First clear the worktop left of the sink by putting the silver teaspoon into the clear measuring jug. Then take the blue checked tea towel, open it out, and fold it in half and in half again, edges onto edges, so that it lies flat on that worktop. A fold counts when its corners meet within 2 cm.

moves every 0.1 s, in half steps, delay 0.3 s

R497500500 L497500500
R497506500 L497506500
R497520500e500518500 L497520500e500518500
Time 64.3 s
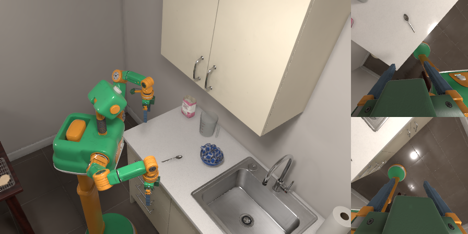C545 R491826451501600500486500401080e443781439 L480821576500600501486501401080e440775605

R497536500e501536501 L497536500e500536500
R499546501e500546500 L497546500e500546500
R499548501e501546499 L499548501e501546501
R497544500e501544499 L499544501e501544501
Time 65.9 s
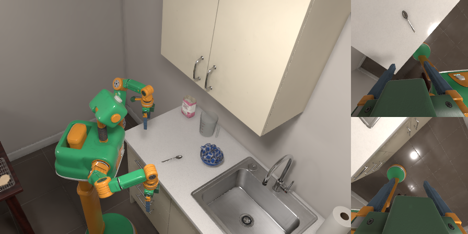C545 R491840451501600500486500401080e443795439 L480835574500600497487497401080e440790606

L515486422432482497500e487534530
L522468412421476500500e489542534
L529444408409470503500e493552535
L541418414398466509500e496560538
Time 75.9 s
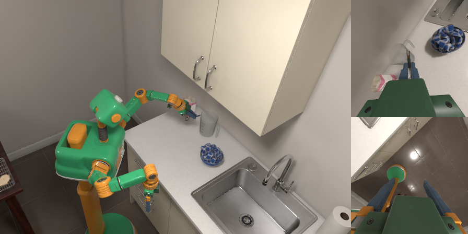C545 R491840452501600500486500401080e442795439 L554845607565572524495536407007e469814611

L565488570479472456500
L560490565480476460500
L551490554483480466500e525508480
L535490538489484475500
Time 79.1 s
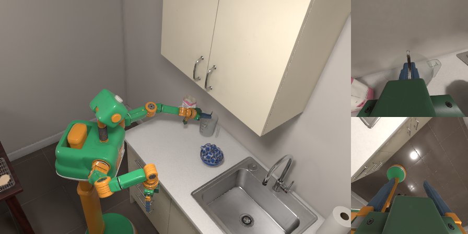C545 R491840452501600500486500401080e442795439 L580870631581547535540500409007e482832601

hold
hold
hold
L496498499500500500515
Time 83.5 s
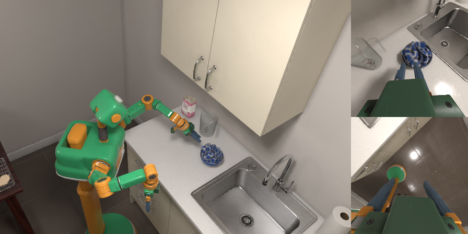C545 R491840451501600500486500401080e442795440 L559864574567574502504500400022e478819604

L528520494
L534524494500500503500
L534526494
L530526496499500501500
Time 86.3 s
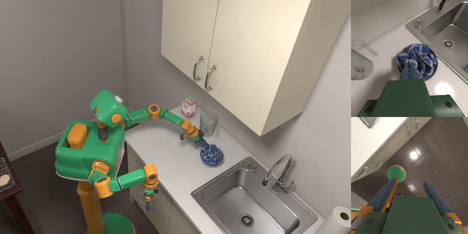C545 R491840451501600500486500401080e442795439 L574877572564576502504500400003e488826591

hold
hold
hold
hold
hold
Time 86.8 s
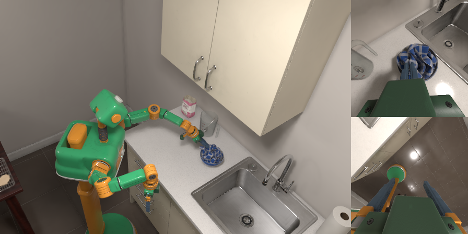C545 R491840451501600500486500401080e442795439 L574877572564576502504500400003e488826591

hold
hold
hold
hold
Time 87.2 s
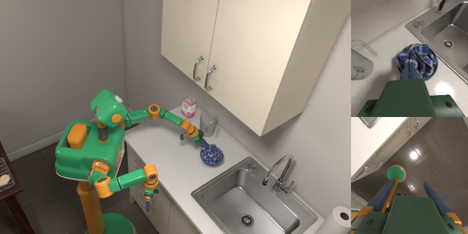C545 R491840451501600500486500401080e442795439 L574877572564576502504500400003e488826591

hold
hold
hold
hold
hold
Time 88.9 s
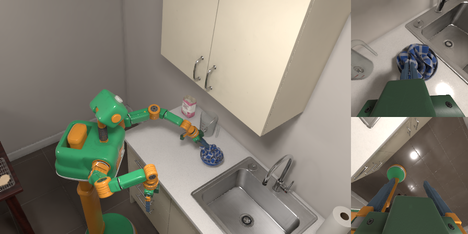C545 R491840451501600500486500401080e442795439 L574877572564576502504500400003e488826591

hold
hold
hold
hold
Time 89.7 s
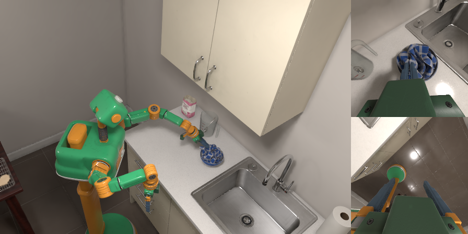C545 R491840451501600500486500401080e442795439 L574877572564576502504500400003e488826591

hold
hold
hold
hold
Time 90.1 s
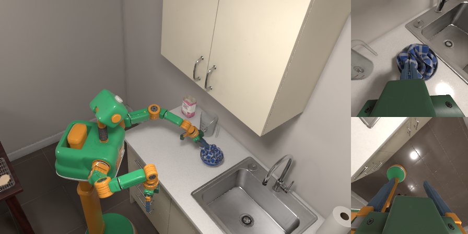C545 R491840451501600500486500401080e442795439 L574877572564576502504500400003e488826591

L496486501500500497500
L494468500500500494500e493480507
L493444499500500489500
L492424497501500484500
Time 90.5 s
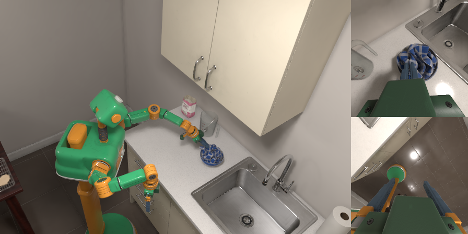C545 R491840451501600500486500401080e442795439 L574876572565576502504500400003e488825591

L492404497501500482500
L492390497501500479500
L492384497501500476500
L492384497501500476500
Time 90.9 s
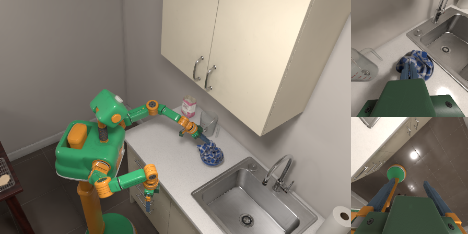C545 R491840451500600500486500401080e442795439 L573861572572569503504500400003e484819595

L489384494501500476500e483466506
L484386490500500475500e483468506
L476388485500500472500e483470506
L469390480501500470500e482472504
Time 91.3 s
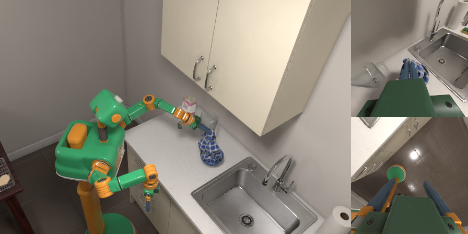C545 R491840451500600500486500401080e442795439 L571836571583556503504500400003e480812598

L460392475503500469500
L456394470501500467500
L452396466500500469500
L448400465500502469500
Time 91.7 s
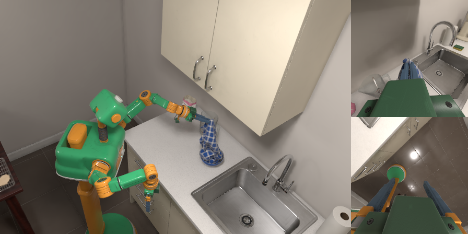C545 R491840451500600500486500401080e442795440 L566813567593537504504500400003e476806600

L442404465501504470500
L438406463501506473500e482472496
L435408461500508475500e479468493
L432410461500508475500
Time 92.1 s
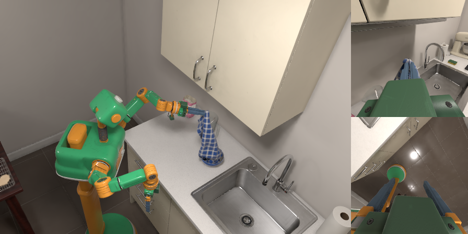C545 R491840451500600500486500401080e442795440 L555792560599516503503499400003e473801600

L433408462498508473500
L436406465498510473500
L438404469500510475500
L439400473499510476500e479474487
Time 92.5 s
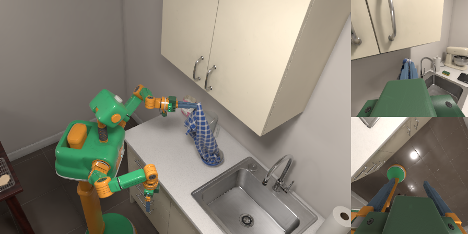C545 R491840451500600500486500401080e442795440 L541772552600497497497499400003e468795598

L442398476497512475500e477474486
L441396478497512475500e482478485
L439396479497512475500e494484477
L442398479497512475500
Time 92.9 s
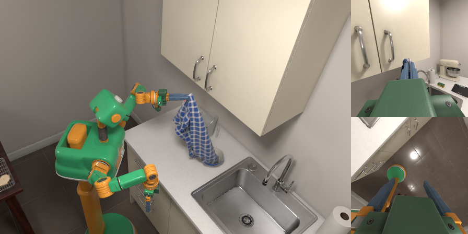C545 R491840451500600500486500401080e442795440 L529751546598480490490499401003e464789595

L450408482497510477500
L456420485497508480500e500486475
L466442489499508484500e506492480
L479464493499506490500
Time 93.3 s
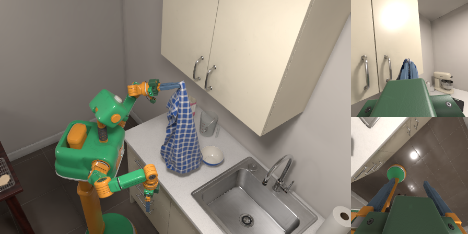C545 R491840451501600500486500401080e443795440 L518730541592465483482499402003e462785589

L490482499499502493500
L494494503
hold
hold
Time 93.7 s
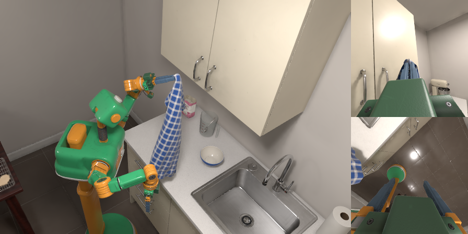C545 R491840451501600500486500401080e442795439 L513722539589458480478500402003e462783586

hold
hold
hold
hold
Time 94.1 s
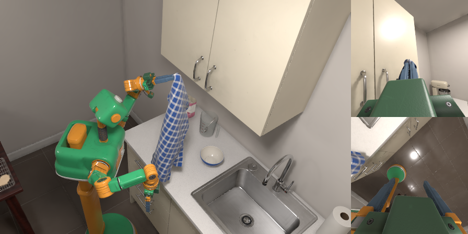C545 R491840451501600500486500401080e442795439 L513722539588457480478500402003e462783586

hold
hold
hold
hold
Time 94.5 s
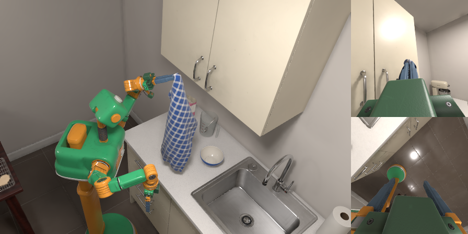C545 R491840451501600500486500401080e442795439 L513722539588457480478500402003e462783586

hold
hold
hold
hold
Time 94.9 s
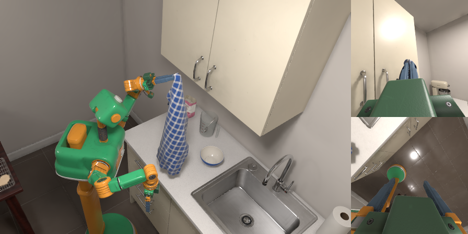C545 R491840451501600500486500401080e442795439 L513722539588457480478500402003e462783586

hold
hold
hold
hold
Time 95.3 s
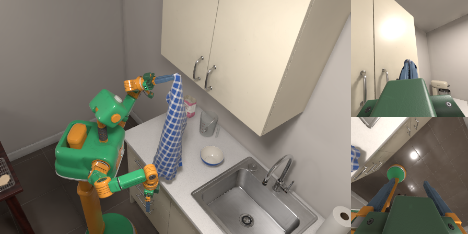C545 R491840451501600500486500401080e442795439 L513722539588457480478500402003e462783586

hold
hold
hold
hold
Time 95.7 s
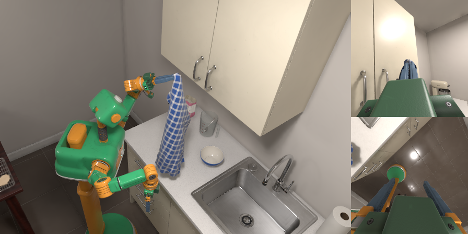C545 R491840451501600500486500401080e442795439 L513722539588457480478500402003e462783586

hold
hold
hold
hold
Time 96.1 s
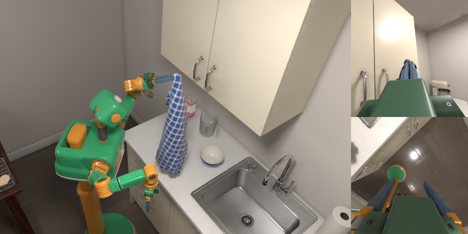C545 R491840451501600500486500401080e442795439 L513722539588457480478500402003e462783586

hold
hold
hold
hold
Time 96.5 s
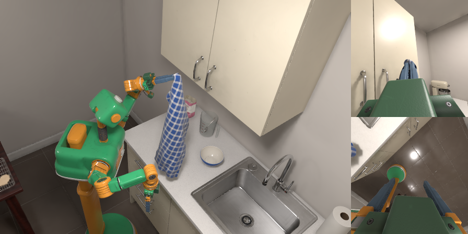C545 R491840451501600500486500401080e442795439 L513722539588457480478500402003e462783586

hold
hold
hold
hold
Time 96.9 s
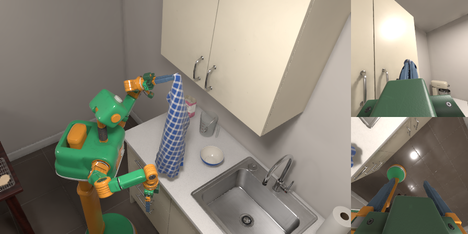C545 R491840451501600500486500401080e442795439 L513722539588457480478500402003e462783586

hold
hold
hold
hold
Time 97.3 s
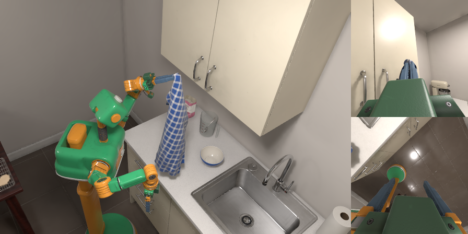C545 R491840451501600500486500401080e442795439 L513722539588457480478500402003e462783586

hold
hold
hold
hold
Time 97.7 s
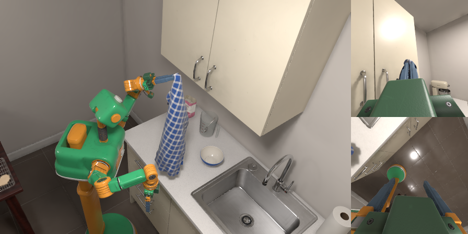C545 R491840451501600500486500401080e442795439 L513722539588457480478500402003e462783586

hold
hold
hold
hold
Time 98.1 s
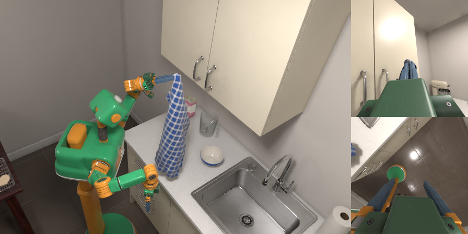C545 R491840451501600500486500401080e442795439 L513722539588457480478500402003e462783586

hold
hold
hold
hold
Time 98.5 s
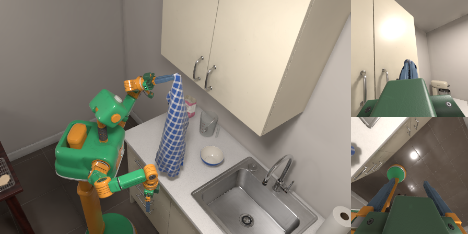C545 R491840451501600500486500401080e442795439 L513722539588457480478500402003e462783586

hold
hold
hold
hold
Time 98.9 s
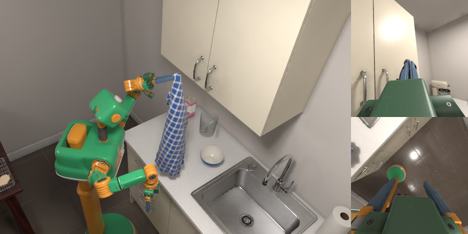C545 R491840451501600500486500401080e442795439 L513722539588457480478500402003e462783586

hold
hold
hold
hold
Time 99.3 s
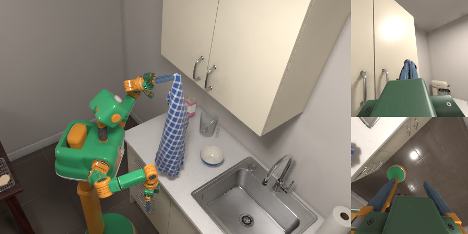C545 R491840451501600500486500401080e442795439 L513722539588457480478500402003e462783586

hold
hold
hold
hold
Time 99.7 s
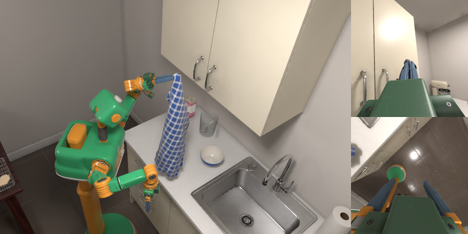C545 R491840451501600500486500401080e442795439 L513722539588457480478500402003e462783586

hold
hold
hold
hold
